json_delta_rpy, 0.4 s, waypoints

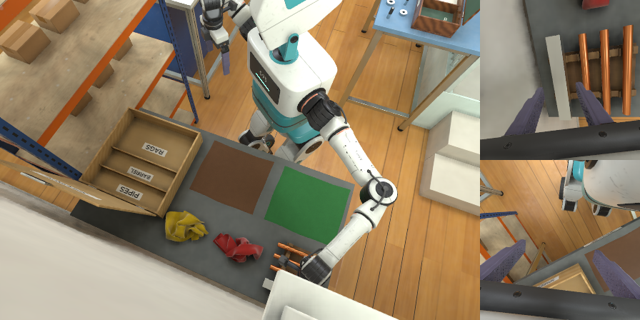R 241 -186 1128, 0 0 -100, 0 100 0, 128. L 412 666 914, 17 13 -98, -77 -60 -21, 60. Base. Camera 551 573 1983, -18 -36 -91, -87 49 -2

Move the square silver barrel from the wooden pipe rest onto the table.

{"right": {"position": {"x": 0.0, "y": -0.1, "z": 0.0}}, "left": {"position": {"x": 13.6, "y": 14.7, "z": -86.1}, "rotation": {"roll": 0.0, "pitch": 0.2, "yaw": 0.0}}}
